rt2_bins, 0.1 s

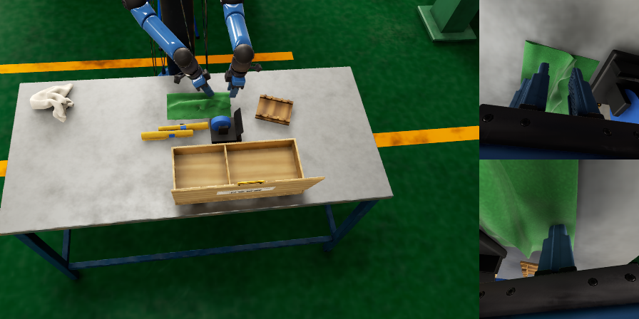R 439 86 880, 19 47 -86, -98 0 -21, 0. L 489 171 942, 0 -15 -99, 100 0 0, 28. Base. Camera 1534 -88 2312, -46 15 -88, 18 98 8

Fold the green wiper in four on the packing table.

0 125 128 128 128 128 128 254 128 128 128 128 128 128 178 128 128 128
